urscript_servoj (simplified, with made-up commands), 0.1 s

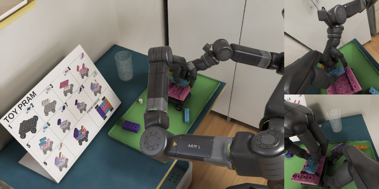R joints 25 38 -26 114 55 -57 60, 477 -103 41, -3 77 -64, 99 -5 -10, 45, tips 16 17 125, 23 77 125, 6 76 125, -10 40 66, -21 39 59. L joints 71 12 -58 86 78 -77 -19, 473 -78 108, -2 -2 -100, -12 99 -2, 10, tips 15 -34 124, 24 -59 126, 7 -60 125, -10 -43 56, -22 -42 51. Torso joints 265. Base. Camera -26 767 1034, 44 -54 -71, -82 -57 -8
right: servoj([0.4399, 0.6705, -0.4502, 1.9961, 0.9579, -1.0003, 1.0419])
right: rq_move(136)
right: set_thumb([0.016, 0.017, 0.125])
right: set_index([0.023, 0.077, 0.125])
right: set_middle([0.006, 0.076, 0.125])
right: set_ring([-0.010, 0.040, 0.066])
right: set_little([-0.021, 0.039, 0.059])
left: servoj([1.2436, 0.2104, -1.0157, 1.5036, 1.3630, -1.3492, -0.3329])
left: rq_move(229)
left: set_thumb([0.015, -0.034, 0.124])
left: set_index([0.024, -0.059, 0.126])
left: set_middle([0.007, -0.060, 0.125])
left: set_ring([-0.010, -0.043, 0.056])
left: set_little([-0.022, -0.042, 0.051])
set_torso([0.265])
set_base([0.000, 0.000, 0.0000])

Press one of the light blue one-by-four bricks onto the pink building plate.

right: servoj([0.4333, 0.6708, -0.4540, 1.9932, 0.9492, -0.9953, 1.0341])
right: rq_move(139)
right: set_thumb([0.006, 0.018, 0.124])
right: set_middle([0.006, 0.077, 0.125])
left: servoj([1.2445, 0.2103, -1.0150, 1.5015, 1.3643, -1.3500, -0.3348])
left: rq_move(255)
left: set_thumb([0.018, -0.057, 0.115])
left: set_index([0.022, -0.046, 0.121])
left: set_middle([0.006, -0.049, 0.120])
left: set_little([-0.021, -0.041, 0.051])
set_base([0.000, 0.000, 0.0001])
